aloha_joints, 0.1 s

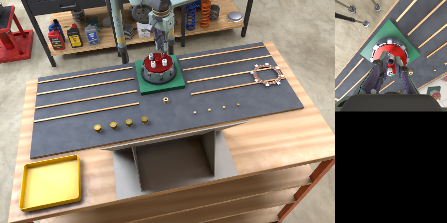R joints -77 108 53 128 52 105 -17, 514 32 164, 0 0 -100, 71 71 0, 16. Torso joints 562. Base. Camera 1438 -110 926, -60 10 -79, 20 98 -3
[-1.343, 1.883, 0.922, 2.226, 0.906, 1.839, -0.296, 0.14, 0.562, 0.000, 0.000, 0.000]

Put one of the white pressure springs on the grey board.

[-1.356, 1.888, 0.959, 2.139, 0.949, 1.863, -0.123, 0.09, 0.562, 0.000, 0.000, 0.000]
